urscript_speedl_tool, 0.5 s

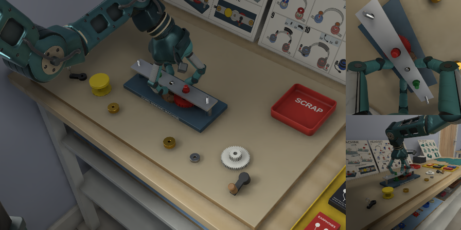R -74 835 896, 0 100 0, -98 1 21, 48, tips 0 -32 142, 30 17 143, -27 15 142. Base. Camera 894, -7 72 69, 100 9 0

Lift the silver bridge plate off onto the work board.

speedl(in_tool([0.011, 0.005, -0.075, 0.00, 0.00, 0.00]), a=5)
rq_move(196)
set_thumb([0.000, 0.000, 0.000])
set_index([0.000, 0.000, 0.000])
set_middle([0.000, 0.000, 0.000])
set_base([0.000, 0.000, 0.000])
